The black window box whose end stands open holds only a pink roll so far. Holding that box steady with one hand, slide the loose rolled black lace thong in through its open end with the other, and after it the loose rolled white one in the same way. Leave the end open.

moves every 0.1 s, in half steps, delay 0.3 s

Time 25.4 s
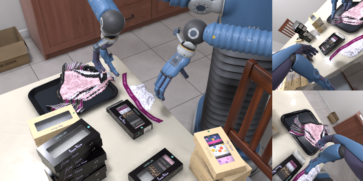C543 R466708507522595478432532566084t515492641i524591642m506591642r491531570e447657622 L529707483510599512580485558116t515527639i523389642m506389642r490388637e663652455

hold
hold
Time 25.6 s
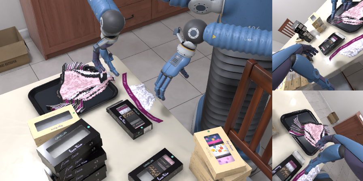C543 R466708507522595478432531566084t515492641i524591642m506591642r491531570e447657622 L529708484511599512580485558116t515527639i523389642m506389642r490388637e663653455

hold
hold
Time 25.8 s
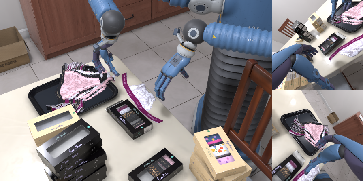C543 R467708507522595478432531566084t515492641i524591642m506591642r491531570e447657622 L529708483511599512580484558116t515527639i523389642m506389642r490388637e663653455

hold
hold
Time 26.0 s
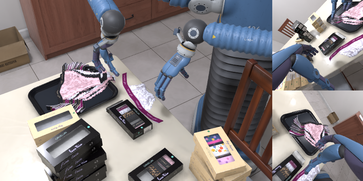C543 R467708507522595478432531566084t515492641i524591642m506591642r491531570e447657622 L529708484511599512580485558116t515527639i523389642m506389642r490388637e663653455

hold
hold
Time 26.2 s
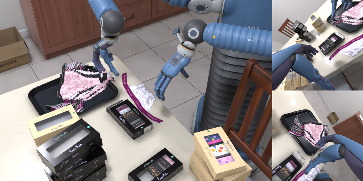C543 R467708507522595478432531566084t515492641i524591642m506591642r491531570e447657622 L529708483511599512580484558116t515527639i523389642m506389642r490388637e663653455

hold
hold
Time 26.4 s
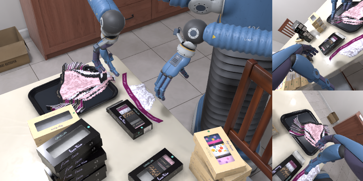C543 R467708507522595478432531566084t515492641i524591642m506591642r491531570e447657622 L529708483511599512580484558116t515527639i523389642m506389642r490388637e663653455

done
